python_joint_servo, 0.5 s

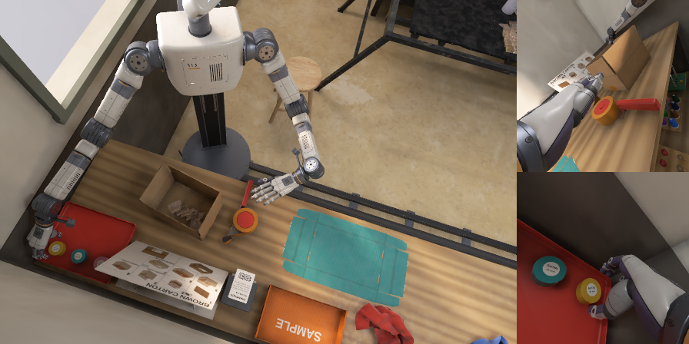R joints 32 40 12 41 23 -42 -2, 580 -714 866, 6 -13 -99, 82 -55 12, 72, tips 15 4 124, 24 90 125, 7 91 125, -10 40 66, -22 39 59. L joints 17 28 -7 86 88 -80 -72, 523 191 919, 10 -41 -91, -21 88 -42, 30, tips 56 -104 74, 27 -144 97, 5 -153 102, -18 -145 97, -40 -123 85. Torso joints 793. Base. Camera 940 -23 2241, -36 13 -92, 19 98 6
right.servo_j([0.561, 0.703, 0.211, 0.721, 0.394, -0.738, -0.043])
right.gripper.move(0.072)
right.move_thumb(0.015, 0.004, 0.124)
right.move_index(0.024, 0.090, 0.125)
right.move_middle(0.007, 0.091, 0.125)
right.move_ring(-0.010, 0.040, 0.066)
right.move_little(-0.022, 0.039, 0.059)
left.servo_j([0.300, 0.481, -0.118, 1.499, 1.530, -1.392, -1.263])
left.gripper.move(0.030)
left.move_thumb(0.056, -0.104, 0.074)
left.move_index(0.027, -0.144, 0.097)
left.move_middle(0.005, -0.153, 0.102)
left.move_ring(-0.018, -0.145, 0.097)
left.move_little(-0.040, -0.123, 0.085)
torso.move(0.793)
base.move(0.000, 0.000, 0.000)

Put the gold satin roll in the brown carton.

right.servo_j([0.664, 0.684, 0.183, 0.488, 0.425, -0.581, -0.149])
right.move_little(-0.021, 0.040, 0.059)
left.move_index(0.027, -0.143, 0.098)
left.move_middle(0.005, -0.154, 0.102)
left.move_little(-0.040, -0.122, 0.086)
